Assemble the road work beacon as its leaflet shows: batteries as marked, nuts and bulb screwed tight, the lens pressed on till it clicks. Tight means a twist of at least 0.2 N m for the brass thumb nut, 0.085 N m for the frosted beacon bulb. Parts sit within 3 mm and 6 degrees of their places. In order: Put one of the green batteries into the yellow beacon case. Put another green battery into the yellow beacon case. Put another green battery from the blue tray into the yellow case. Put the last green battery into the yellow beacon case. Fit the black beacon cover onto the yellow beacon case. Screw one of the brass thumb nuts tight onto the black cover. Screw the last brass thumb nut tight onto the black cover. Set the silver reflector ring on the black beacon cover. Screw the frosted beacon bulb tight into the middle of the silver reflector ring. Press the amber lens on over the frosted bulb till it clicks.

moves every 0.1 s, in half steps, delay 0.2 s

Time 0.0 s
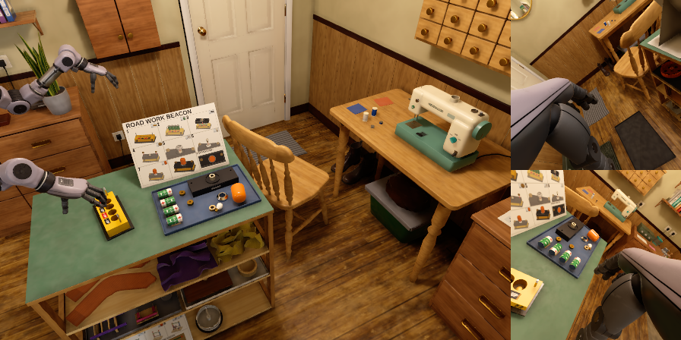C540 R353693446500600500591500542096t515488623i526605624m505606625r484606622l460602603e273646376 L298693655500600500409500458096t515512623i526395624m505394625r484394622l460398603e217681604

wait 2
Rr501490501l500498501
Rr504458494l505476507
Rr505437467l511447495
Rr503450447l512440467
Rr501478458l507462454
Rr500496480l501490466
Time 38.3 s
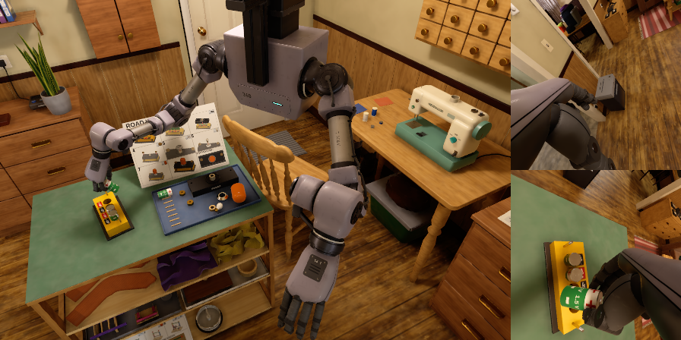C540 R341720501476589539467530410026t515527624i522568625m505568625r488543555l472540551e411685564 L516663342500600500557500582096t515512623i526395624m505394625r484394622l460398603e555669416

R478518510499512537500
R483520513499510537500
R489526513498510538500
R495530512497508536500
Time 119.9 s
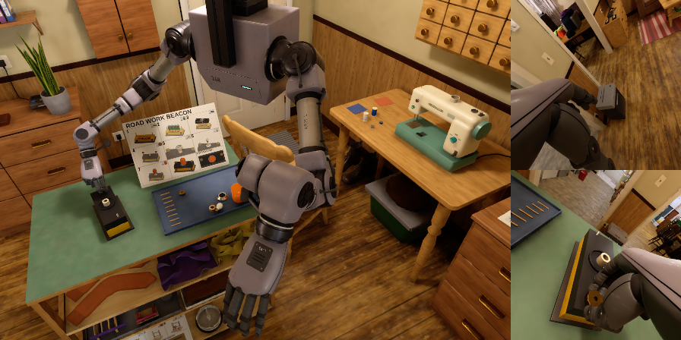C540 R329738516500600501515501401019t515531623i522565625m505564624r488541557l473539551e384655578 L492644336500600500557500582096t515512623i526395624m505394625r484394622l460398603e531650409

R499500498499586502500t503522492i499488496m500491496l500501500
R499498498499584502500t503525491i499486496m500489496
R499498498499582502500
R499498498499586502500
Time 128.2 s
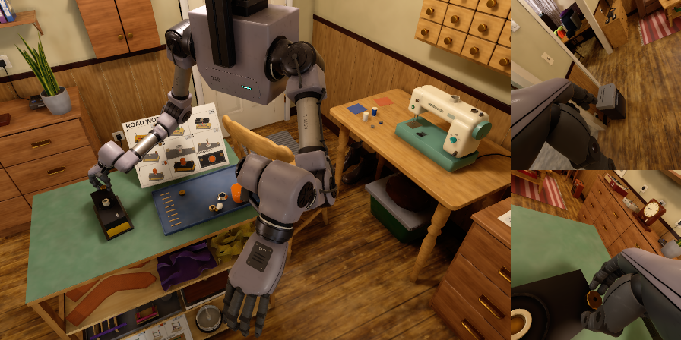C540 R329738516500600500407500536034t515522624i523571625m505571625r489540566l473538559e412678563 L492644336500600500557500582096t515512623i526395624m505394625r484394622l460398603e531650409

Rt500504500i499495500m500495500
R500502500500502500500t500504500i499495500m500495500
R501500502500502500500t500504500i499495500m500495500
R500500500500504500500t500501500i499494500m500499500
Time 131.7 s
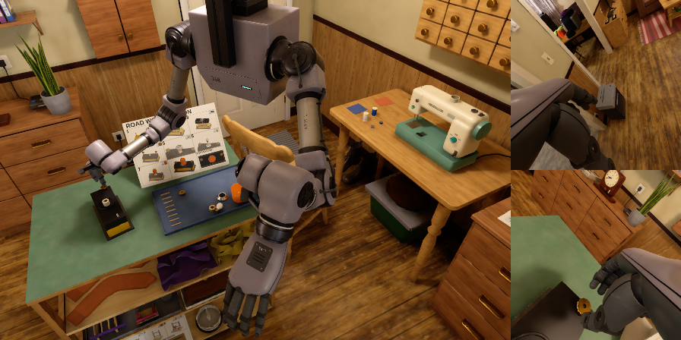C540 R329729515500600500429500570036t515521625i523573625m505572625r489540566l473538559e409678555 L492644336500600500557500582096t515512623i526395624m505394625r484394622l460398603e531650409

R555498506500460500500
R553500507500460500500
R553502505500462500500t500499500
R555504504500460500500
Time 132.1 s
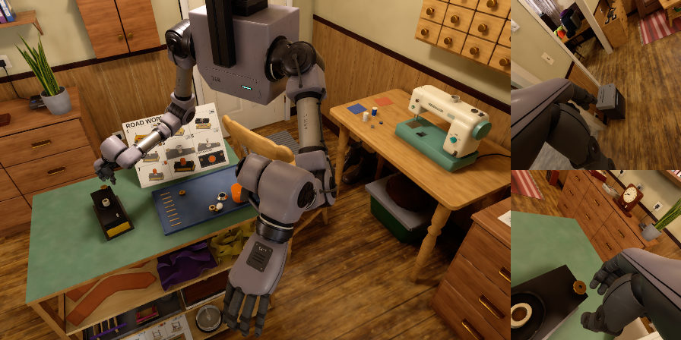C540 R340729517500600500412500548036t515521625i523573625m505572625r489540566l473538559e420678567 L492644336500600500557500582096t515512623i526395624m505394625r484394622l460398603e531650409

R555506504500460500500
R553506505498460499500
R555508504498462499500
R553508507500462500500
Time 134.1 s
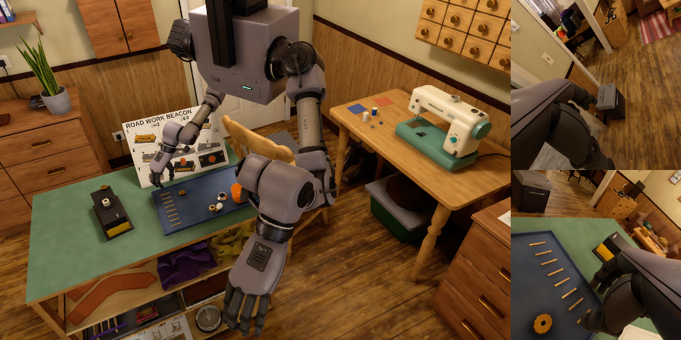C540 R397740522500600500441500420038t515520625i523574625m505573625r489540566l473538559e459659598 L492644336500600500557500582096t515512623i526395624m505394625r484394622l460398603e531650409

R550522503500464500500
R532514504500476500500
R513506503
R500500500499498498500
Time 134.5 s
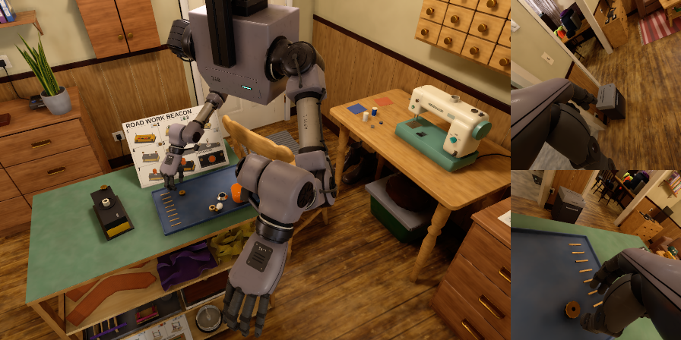C540 R407745522499600500463500407038t515520625i523574625m505573625r489540566l473538559e462658598 L492644336500600500557500582096t515512623i526395624m505394625r484394622l460398603e531650409

R500500500
hold
R500504500
R498520501
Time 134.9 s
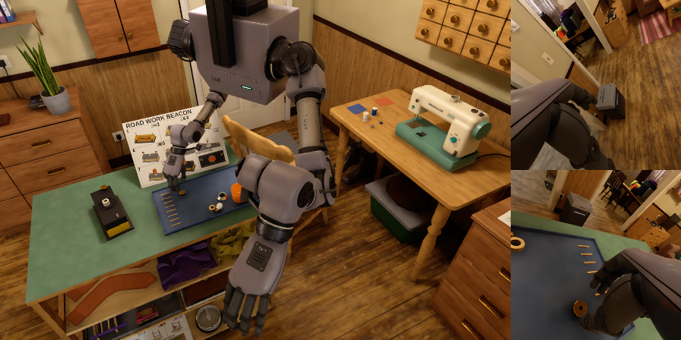C540 R408745523500600500465500406038t515520625i523574625m505573625r489540566l473538559e462657599 L492644336500600500557500582096t515512623i526395624m505394625r484394622l460398603e531650409

R498536501
R498544501
R500540500
R500532500
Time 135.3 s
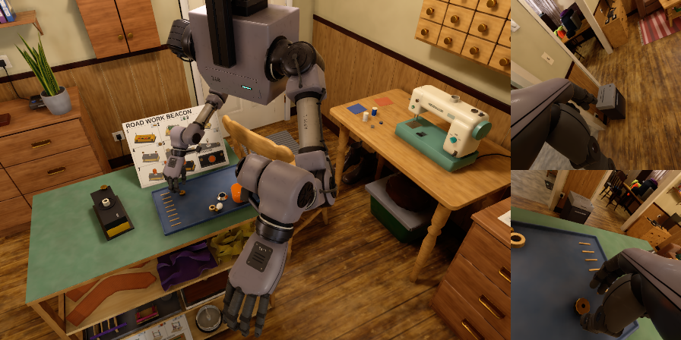C540 R408750523500600500465500406038t515520625i523574625m505573625r489540566l473538559e461660596 L492644336500600500557500582096t515512623i526395624m505394625r484394622l460398603e531650409

R500522500t500503500i500498500m500498500
R500512500t500506500i500495500m500495500
R500504500500502500500t500506500m500495500
Rt500506500i500495500m500495500
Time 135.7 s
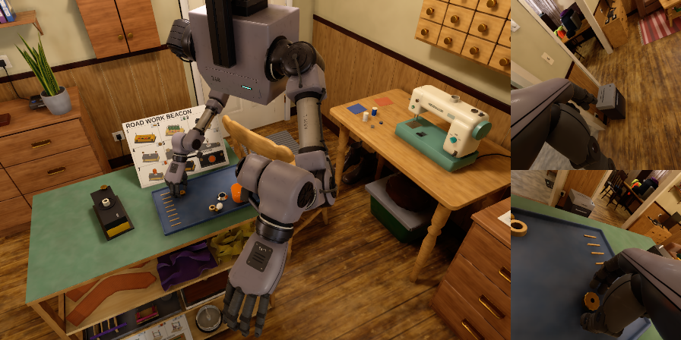C540 R408756523500600500465500406036t515521625i523573625m505572625r489540566l473538559e460662594 L492644336500600500557500582096t515512623i526395624m505394625r484394622l460398603e531650409

R500500500500500500500t500505500i500495500m500495500
Rt500505500i500495500m500495500
Rt500505500i500495500m500495500
Rt500502500i500499500m500499500
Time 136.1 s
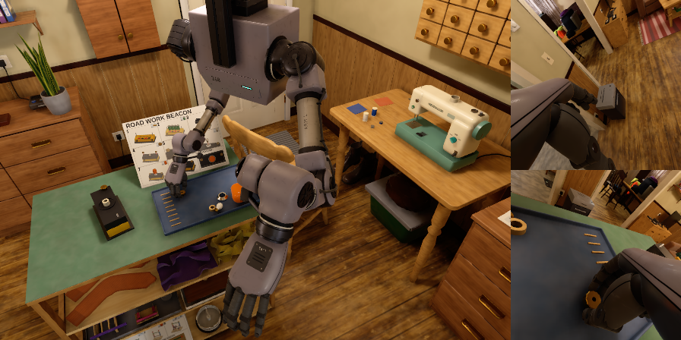C540 R408756523500600500465500406023t515528625i522567625m505566625r489540566l473538559e461662594 L492644336500600500557500582096t515512623i526395624m505394625r484394622l460398603e531650409

Rt501507498i500497499m500497499
Rt502513496i500494498m500495497r500500497l500500498
Rt502516495i499492498m500493497
Rr500500497l500500497
Ri499491498m500493498r500500497
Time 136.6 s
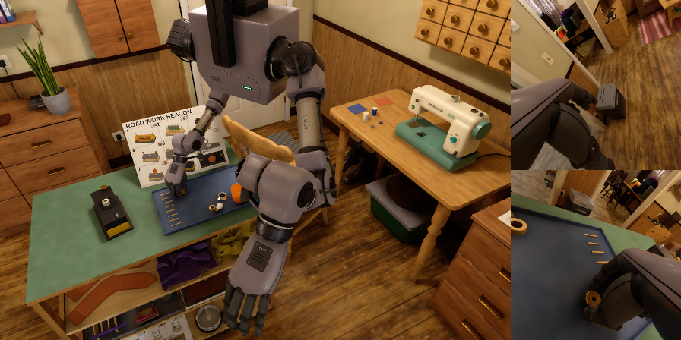C540 R408756523500600500465500406020t515530625i522566626m505564625r489540564l473538558e460662594 L492644336500600500557500582096t515512623i526395624m505394625r484394622l460398603e531650409

R500496500l500500498
R500480500500498500500i499490497r500500497l500500498
R498464499
R490454492499492498500r500501497l500501498
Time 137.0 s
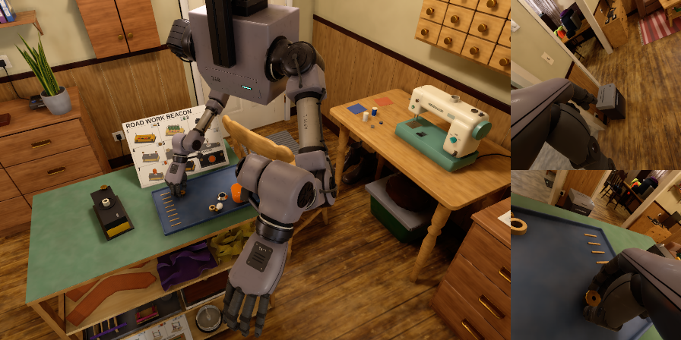C540 R408756523500600500465500406019t515530624i522566626m505563625r489540561l473538555e461661595 L492644336500600500557500582096t515512623i526395624m505394625r484394622l460398603e531650409

R481456482499486498500
R468462473500478500500i499491498r500501498l500501498
R459468463500470500500
R450472457498464501500r500501499l500501498
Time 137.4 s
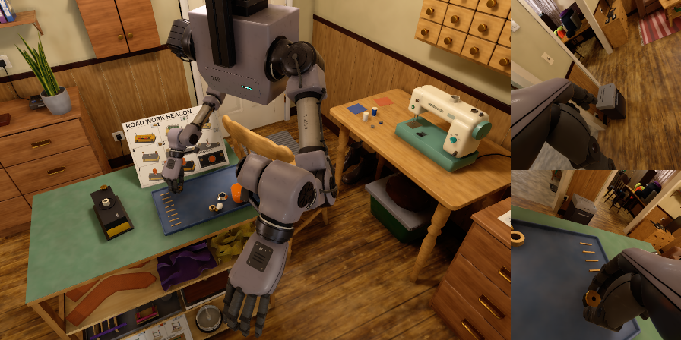C540 R405747520500600500472500404019t515530624i522565626m505563625r488541558l473539553e454660598 L492644336500600500557500582096t515512623i526395624m505394625r484394622l460398603e531650409

R445476455498462499500
R444478453498462499500
R446480452499460498500r500501499l500501499
R447480454499460498500
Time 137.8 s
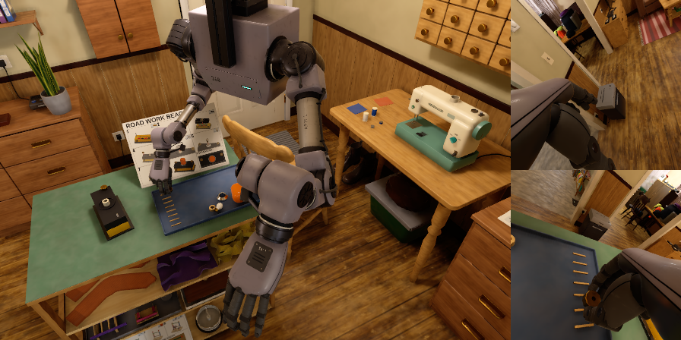C540 R395741511501600499497499400019t515530624i522565626m505563625r488542557l472540551e433664597 L492644336500600500557500582096t515512623i526395624m505394625r484394622l460398603e531650409

R444480453499460498500
R442478451498460499500
R444478451498460499500
R444478453499460498500
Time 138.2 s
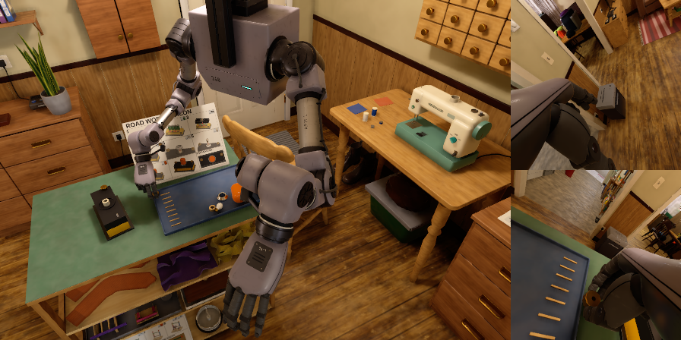C540 R383737502501600499526499403019t515530624i522565626m505563625r488543556l472540550e415667588 L492644336500600500557500582096t515512623i526395624m505394625r484394622l460398603e531650409

R447480454499462498500
R446480452500462500500
R446480452500460500500
R446478450499460498500
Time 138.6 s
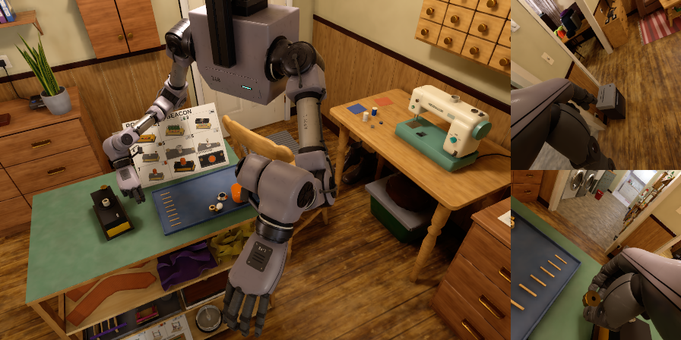C540 R372733492503600499552497415019t515530624i522565626m505563625r488543556l472540550e403671572 L492644336500600500557500582096t515512623i526395624m505394625r484394622l460398603e531650409

R444480453499462498500
R450486457500466500500
R459496463502470499500
R470512473502478499500
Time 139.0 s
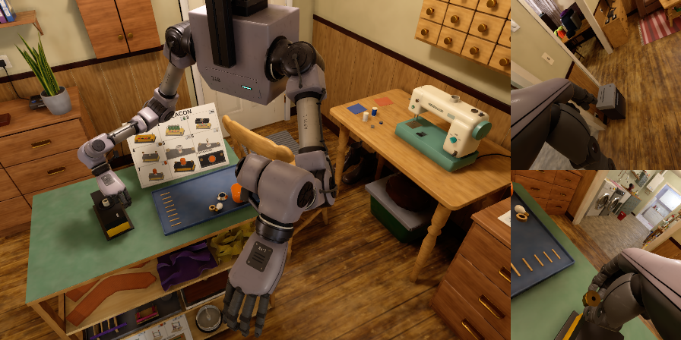C540 R361729482504600499574496433019t515530624i522565626m505563625r488543556l472540550e394672551 L492644336500600500557500582096t515512623i526395624m505394625r484394622l460398603e531650409

R481522482500486500500
R492520494
R497508497501498502500
hold
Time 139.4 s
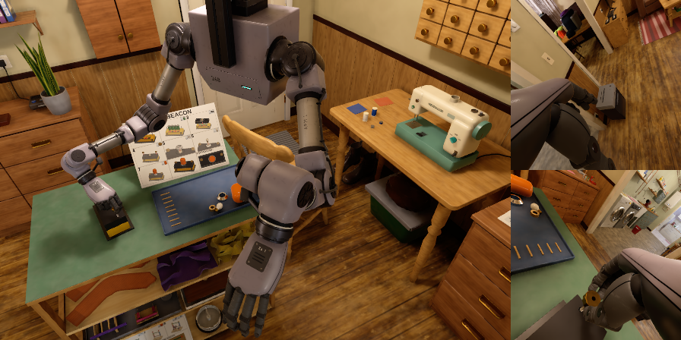C540 R355732477505600499583496444019t515530624i522565626m505563625r488543556l472540550e391671538 L492644336500600500557500582096t515512623i526395624m505394625r484394622l460398603e531650409

hold
R501504502502500501500
R501508502
R500508500
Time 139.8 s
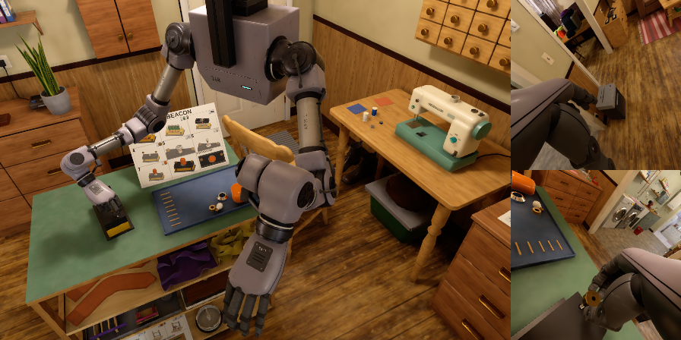C540 R355732477504600500583497444019t515530624i522565626m505563625r488543556l472540550e392671537 L492644336500600500557500582096t515512623i526395624m505394625r484394622l460398603e531650409

R500506500
hold
Rt500514496i499491497
hold
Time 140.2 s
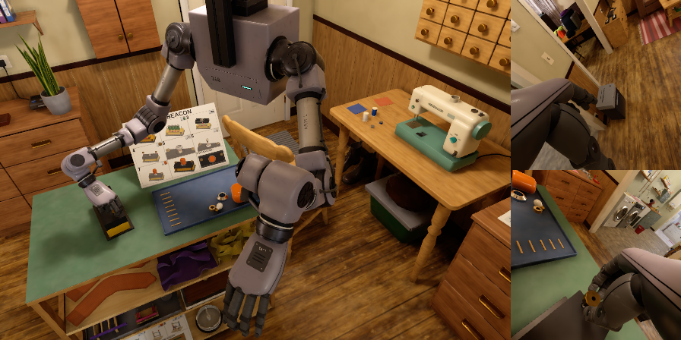C540 R355734477503600501583497444019t515530624i522565626m505563625r488543556l472540550e392671537 L492644336500600500557500582096t515512623i526395624m505394625r484394622l460398603e531650409

hold
R500504500
R499508498
R499510498t503515496
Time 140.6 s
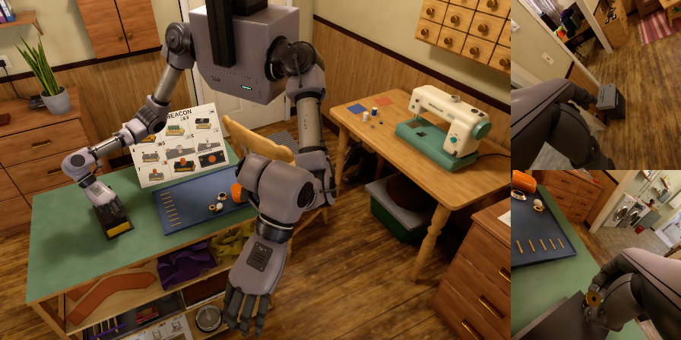C540 R355734477503600501583497444019t513530624i522565625m505563625r488543556l472540550e392671537 L492644336500600500557500582096t515512623i526395624m505394625r484394622l460398603e531650409

R500510500
R500512500
R500510500
R500506500
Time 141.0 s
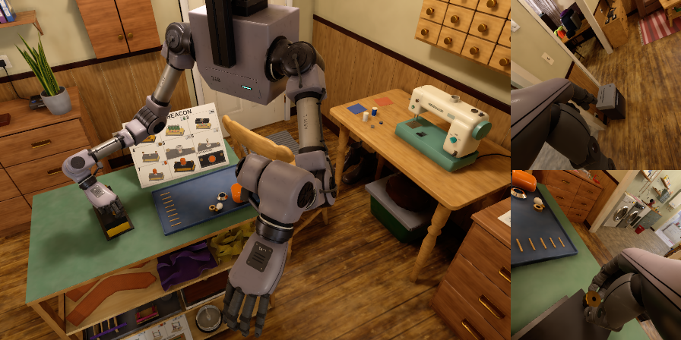C540 R355736477504600501583497444019t514530624i522565625m505563625r488543556l472540550e392671535 L492644336500600500557500582096t515512623i526395624m505394625r484394622l460398603e531650409

hold
hold
R500502500501514504500t503518495i499489497m500492497
R500502500500532508500t503519494m500492496
R501502502500564506500i499488496
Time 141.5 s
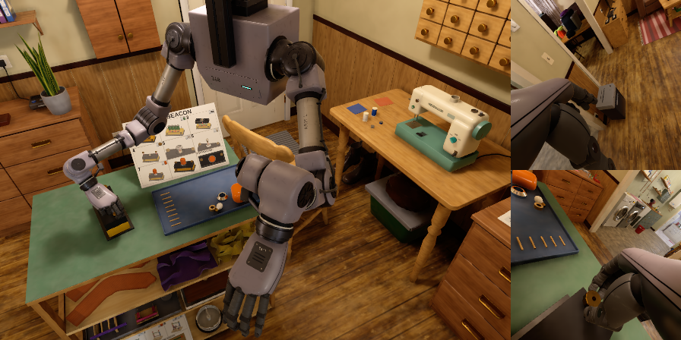C540 R355737477503600501582498443019t514530624i522565625m505563625r488543556l472540550e393672537 L492644336500600500557500582096t515512623i526395624m505394625r484394622l460398603e531650409

R501502502499592502500
R501500502498606501500
R502500499498612501500t503521493i499487496m500492497
R502500499498610501500t503522493m500491497
